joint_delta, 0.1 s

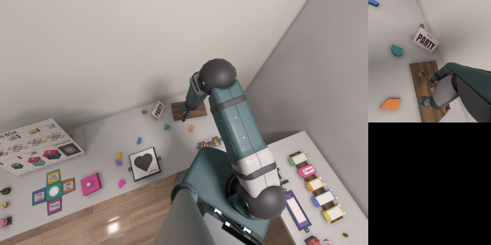R joints -53 62 104 -8 -23, 350 390 97, 6 -32 -94, 29 91 -29, 18, tips 15 24 124, 15 70 126, 6 44 74. Torso joints 859. Base. Head 31 69. Camera -12 202 984, 31 18 -93, 51 -86 0

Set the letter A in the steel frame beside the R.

R479551369621521499t500499500i500500500m500500500 B500500500
